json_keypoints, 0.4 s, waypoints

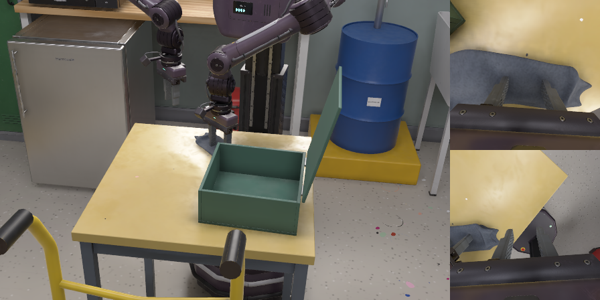R 290 -223 111, 0 1 -100, -65 -76 -1, 39. L 378 -34 16, 0 0 -100, -54 -84 0, 56. Base. Camera 1818 367 862, -84 -22 -50, -27 96 3
{"right": {"points": [289.2, -223.7, 231.3, 308.8, -200.4, 111.6, 270.6, -245.4, 111.1]}, "left": {"points": [377.6, -34.1, 136.3, 357.5, -66.4, 16.4, 398.3, -2.6, 16.3]}, "base": [0.0, 0.0, 0.000]}

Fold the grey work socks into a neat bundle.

{"right": {"points": [289.5, -223.6, 231.3, 309.1, -200.4, 111.6, 270.8, -245.4, 111.1]}, "left": {"points": [378.9, -32.8, 132.5, 358.5, -65.1, 12.6, 399.3, -1.4, 12.4]}}
